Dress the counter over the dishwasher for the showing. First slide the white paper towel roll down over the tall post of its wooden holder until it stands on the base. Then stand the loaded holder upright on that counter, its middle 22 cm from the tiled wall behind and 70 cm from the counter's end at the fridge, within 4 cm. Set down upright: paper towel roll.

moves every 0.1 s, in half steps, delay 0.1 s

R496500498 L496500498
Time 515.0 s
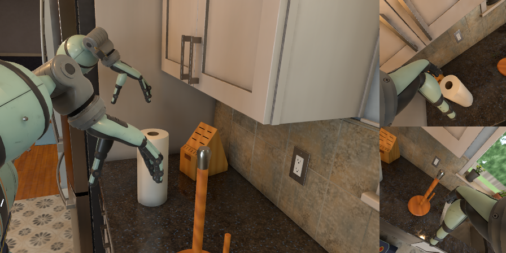C519 R470571374500600499593500536096t515488623i521606624m504606625r487607622e414547290 L451563491501600500407501463096t515512623i521394624m504394625r487393622e365558518

R496492498 L496492498
R496478498e517476516 L496478498e519484495
R496464498e517458516 L496464498e519468497
R496458498e516448513 L496458498e518458499
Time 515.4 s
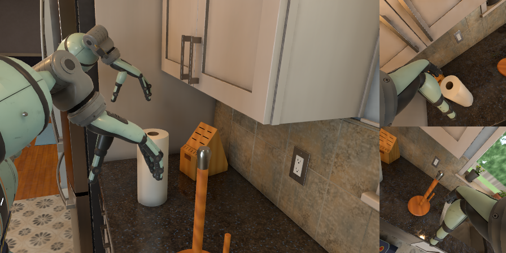C519 R470568374500600499593500537096t515488623i521606624m504606625r487607622e414546290 L451560491500600500407500463096t515512623i521394624m504394625r487393622e365556517

R496466498e516456513 L496468498e518468499
R496480498e518474514 L496480498e519484497
hold
hold
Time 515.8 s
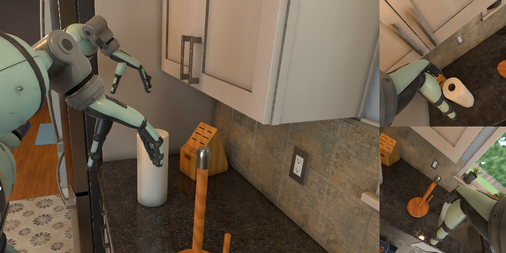C519 R470563374500600499593500537096t515488623i521606624m504606625r487607622e414538289 L451554491500600500407500463096t515512623i521394624m504394625r487393622e365549518

hold
hold
hold
Lt500502499i500497498m500499499
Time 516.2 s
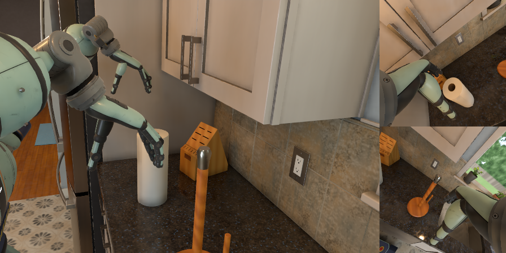C519 R470563374500600499593500537096t515488623i521606624m504606625r487607622e415538289 L451554491500600500407500463096t515512623i521394624m504394625r487393622e365549518

Lt500509496i500489495m500493497r500497498
Lt500517491i500482489m500487492r500489494
Lt498519487i500480486m500480486r500485491
Lt498515489i500485487m500486489r500484489
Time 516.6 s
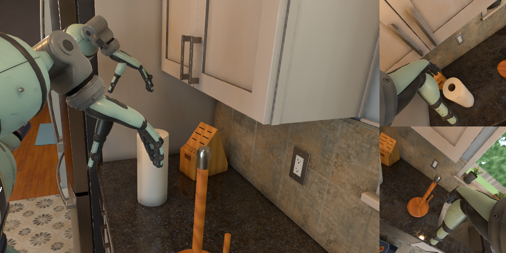C519 R470563374500600499593500537096t515488623i521606624m504606625r487607622e415538289 L451554491500600500407500463096t515524617i521382618m504384620r487386618e365549518

Lt499508493m500491492
Lt501504495i500496496m500495495r500494494
Lm500496497r500494495
hold
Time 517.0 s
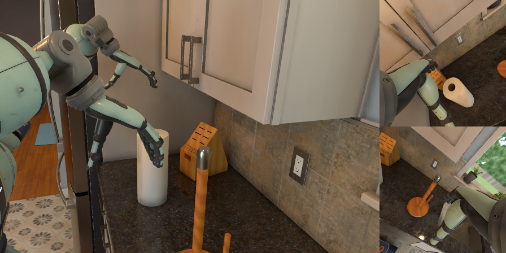C519 R470563374500600499593500537096t515488623i521606624m504606625r487607622e415538289 L451554491500600500407500463096t514536607i521370607m504371609r487373608e365549518

L500500494499502497500
L505502489498506495500
L511504485498510490500
L517506481495512485500
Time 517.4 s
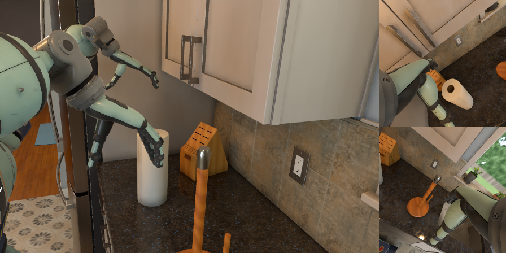C519 R470563374500600499593500537096t515488623i521606624m504606625r487607622e415538289 L452555490503600499406503465096t515536606i521370607m504369608r487369605e365550518

L523508475494516482500
L527508472492518477500
L528510469491520475500
L530508469490522472500
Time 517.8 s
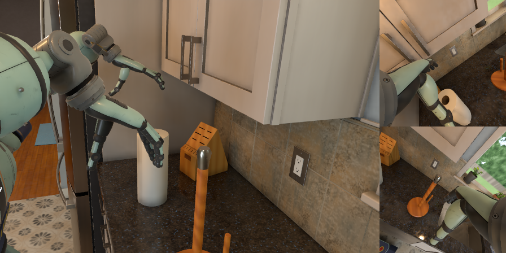C519 R470563374500600499593500537096t515488623i521606624m504606625r487607622e415538289 L458557485517598494404515476096t515536606i521370607m504369608r487369605e365554521

L529508471488522471500
L529508471486522470500
L528508475486520470500e510538517
L525506476486518470500
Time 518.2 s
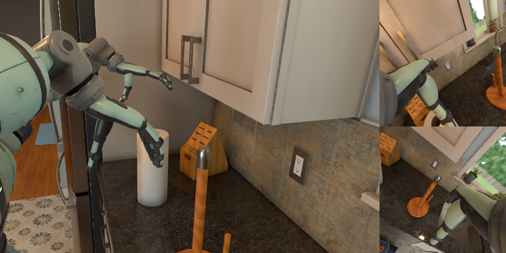C519 R470563374500600499593500537096t515488623i521606624m504606625r487607622e415538289 L466558478535592482406534490096t515536606i521370607m504369608r487369605e365561525

L523506481485516470500
L520506483483516469500
L519504486482516471500
L518502488482516471500
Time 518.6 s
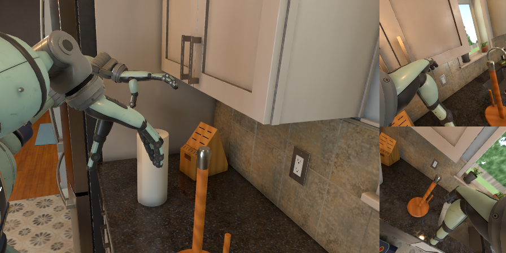C519 R470563374500600499593500537096t515488623i521606624m504606625r487607622e415538289 L472559474551580468415553496096t515536606i521370607m504369608r487369605e364569529

L516504492480514470500
L513504495480512470500
L509502499477510471500
L506502502475508472500
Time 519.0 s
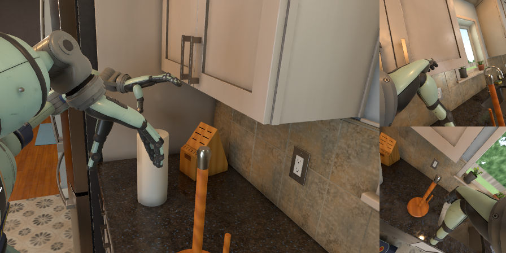C519 R470563374500600499593500537096t515488623i521606624m504606625r487607622e415538289 L477559472563562453428569496096t515536606i521370607m504369608r487369605e362578532

L504506506475506472500
L501506507474506474500
L498508510473506476500
L495508513474504480500
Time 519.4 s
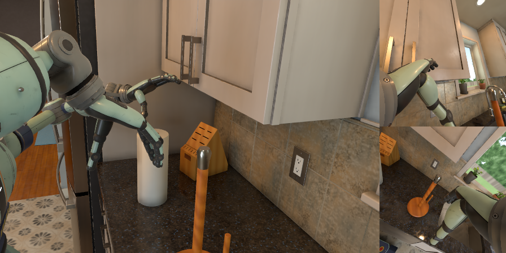C519 R470563374500600499593500537096t515488623i521606624m504606625r487607622e415538289 L478560474570539440442580485096t515536606i521370607m504369608r487369605e362589535

L492510514475502483500
L488512519474500485500
L485514524471498486500
L481518531469498487500
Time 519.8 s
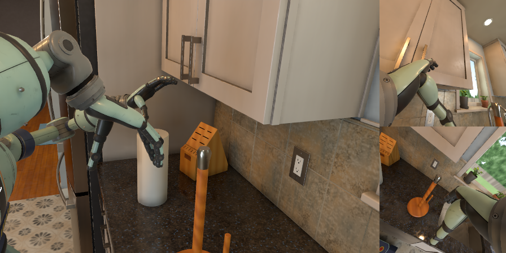C519 R470563374500600499593500537096t515488623i521606624m504606625r487607622e415538289 L476561478573519435453583471096t515536606i521370607m504369608r487369605e364609534

L476524537465496490500
L469530543464494493500
L466536544462494497500
L461544546462492502500e482594455
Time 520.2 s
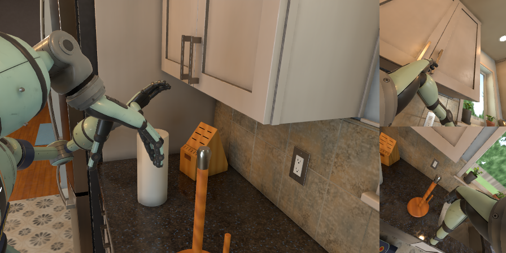C519 R470563374500600499593500537096t515488623i521606624m504606625r487607622e415538289 L471566487576498436459576449096t515536606i521370607m504369608r487369605e364633528

L458550548463492506500
L458554548465492511500
L459562546466494514500
L458566543469494517500
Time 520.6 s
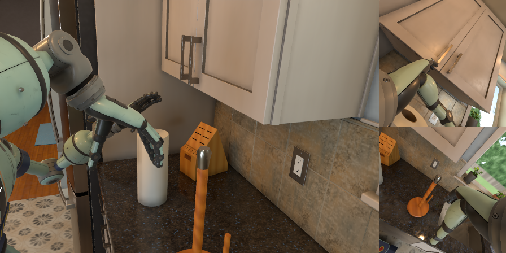C519 R470563374500600499593500537096t515488623i521606624m504606625r487607622e415538289 L463576498581486443460558429096t515536606i521370607m504369608r487369605e355651520

L459570541469494522500
L460574539470494524500
L461578536472496525500
L462580534474496526500
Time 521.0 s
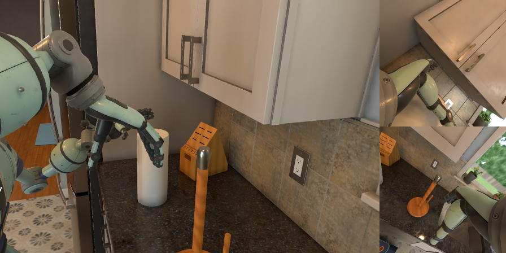C519 R470563374500600499593500537096t515488623i521606624m504606625r487607622e415538289 L455591507586487450456534417096t515536606i521370607m504369608r487369605e341659513

L464578533476496527500e442492497
L469572526480498526500
L475564522484498522500
L480550516487498516500
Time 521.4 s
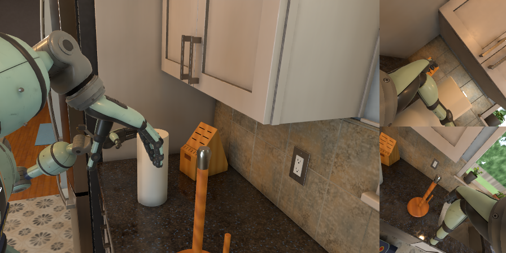C519 R470563374500600499593500537096t515488623i521606624m504606625r487607622e415539289 L448608513588495453454511412096t515536606i521370607m504369608r487369605e325658511

L485538511490500513500
L488524508494500510500
L491516505495500507500
L493508501
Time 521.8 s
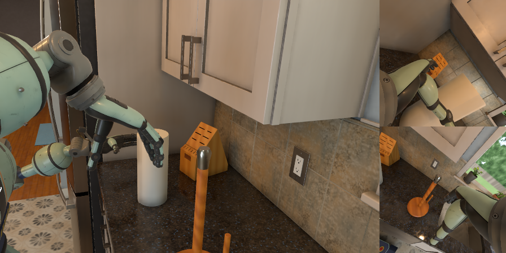C519 R470563374500600499593500537096t515488623i521606624m504606625r487607622e415538289 L446616516589500454454501411096t515536606i521370607m504369608r487369605e318656510

hold
hold
L496498500
hold
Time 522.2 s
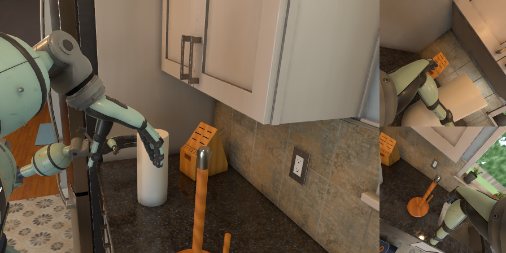C519 R470563374500600499593500537096t515488623i521606624m504606625r487607622e415538289 L446616516589500454454500411096t515536606i521370607m504369608r487369605e317656510

L502498496
L516498487
L531496478
L544496473
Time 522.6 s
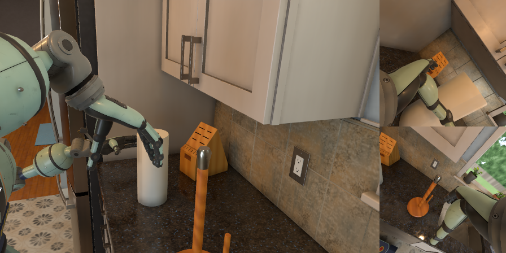C519 R470563374500600499593500537096t515488623i521606624m504606625r487607622e415538289 L448616514589500454454500411096t515536606i521370607m504369608r487369605e320657510

L552496470
L560496467
L557496468e593516496
L548498473e580510495
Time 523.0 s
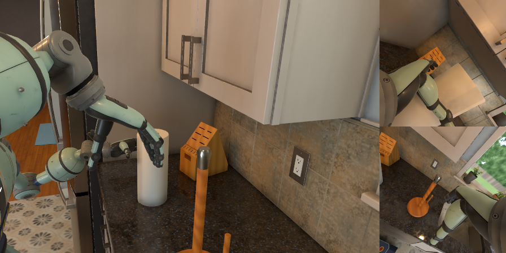C519 R470563374500600499593500537096t515488623i521606624m504606625r487607622e415538289 L461616508589500454454500411096t515536606i521370607m504369608r487369605e335663509

L535498478e566508493
L524498484e553506492
L515498491e539502495
L506498496e527500498
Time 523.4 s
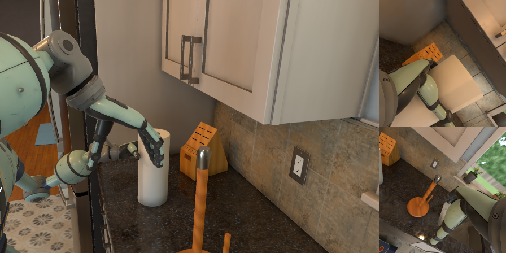C519 R470563374500600499593500537096t515488623i521606624m504606625r487607622e415538289 L468616504589500454454500411096t515536606i521370607m504369608r487369605e346665507

Le520500500
hold
hold
hold
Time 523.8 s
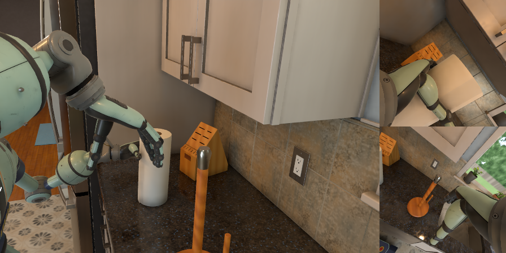C519 R470563374500600499593500537096t515488623i521606624m504606625r487607622e415538289 L469616504589500454454500411096t515536606i521370607m504369608r487369605e348665507

hold
L494500500
hold
Lt501500501
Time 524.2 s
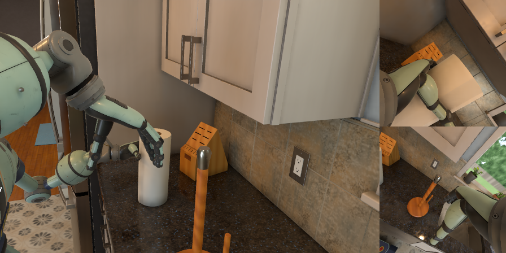C519 R470563374500600499593500537096t515488623i521606624m504606625r487607622e415538289 L469616504589500454454500411096t515536606i521370607m504369608r487369605e347665507

hold
hold
Li500503503m500503503r500504503
Lt499500499i500505504m500505504r500506505
